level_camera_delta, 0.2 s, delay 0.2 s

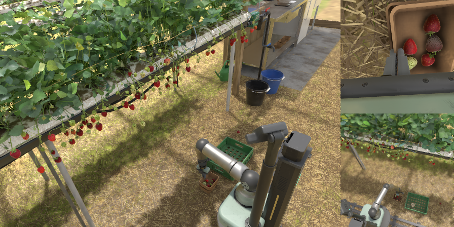R 168 1676 1302, 8 99 -9, 75 -12 -65, 2. Camera 1781, -5 59 80, 100 8 0

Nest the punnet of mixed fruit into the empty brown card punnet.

R499503501500500499502
